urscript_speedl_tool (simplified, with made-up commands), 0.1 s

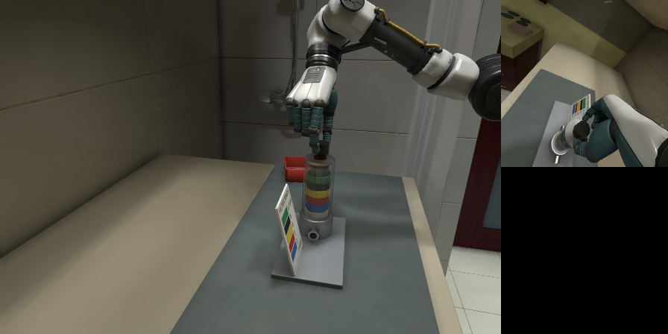R 129 206 642, 10 99 -6, -52 0 -85, 22, tips 15 21 124, 15 73 125, 7 43 74, -10 40 66, -21 39 59. Base. Camera 410, 0 37 93, 100 1 0

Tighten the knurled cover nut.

speedl(in_tool([0.000, 0.000, 0.000, 0.00, 0.00, 0.00]), a=5)
rq_move(211)
set_thumb([0.000, 0.000, 0.000])
set_index([0.000, 0.000, 0.000])
set_middle([0.000, 0.000, 0.000])
set_ring([0.000, 0.000, 0.000])
set_little([0.000, 0.000, 0.000])
set_base([0.000, 0.000, 0.00])
